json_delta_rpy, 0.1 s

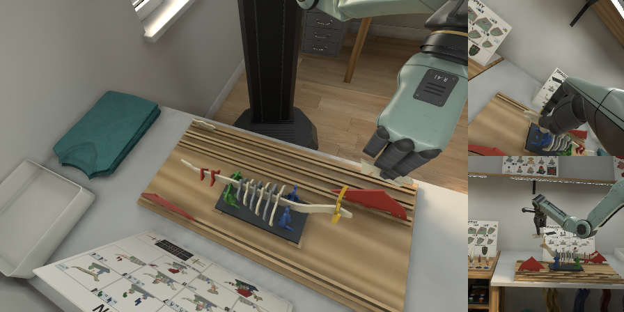R 722 210 285, 7 -10 -99, 87 -48 11, 0, tips 20 47 149, 22 66 150, 8 55 76, -14 51 67. Base. Camera 936 26 656, -52 -17 -84, -10 99 -14

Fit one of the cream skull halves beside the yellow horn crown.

{"arm": {"position": {"x": 8.9, "y": -10.9, "z": -6.3}}}
